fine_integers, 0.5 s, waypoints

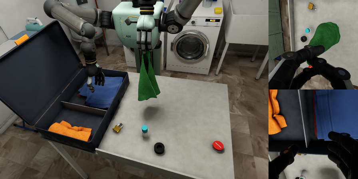R 522 -137 204, 19 0 -98, -98 1 -19, 56, tips 0 -38 145, 23 36 147, 0 36 147, -23 36 146. L 464 162 442, 35 0 -94, -94 1 -35, 0, tips 0 -1 141, 23 11 140, 0 -16 149, -23 10 141. Base. Camera 1105 363 853, -65 -29 -70, -31 94 -10
52168,-13693,20414,-21083,21308,-2082,5581,0,-3759,14499,2303,3622,14655,0,3592,14654,-2303,3621,14647,46391,16191,44155,-20126,20355,-3600,0,0,-118,14145,2303,1059,14019,0,-1579,14903,-2303,953,14070,0,0,0

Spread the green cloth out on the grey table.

52151,-13703,20434,-21080,21307,-2092,5582,0,-3721,14495,2303,3593,14633,0,3620,14658,-2303,3650,14668,45520,16838,43638,-20191,20418,-3465,0,0,-1723,12979,2303,1050,14093,0,710,13996,-2303,946,14010,0,-4,-2
